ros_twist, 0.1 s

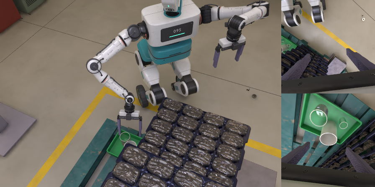R 398 -425 228, 46 -22 -86, 43 90 0, 128. L 397 196 667, 0 0 -100, 0 100 0, 128. Camera 1215 -509 1641, -62 14 -78, 31 95 -7

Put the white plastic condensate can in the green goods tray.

right_twist: {linear: {x: -0.024, y: 0.002, z: 0.178}, angular: {x: 0.00, y: 0.00, z: 0.00}}
right_gripper: {position: 0.128}
left_twist: {linear: {x: 0.000, y: 0.000, z: 0.000}, angular: {x: 0.00, y: 0.00, z: 0.00}}
left_gripper: {position: 0.128}
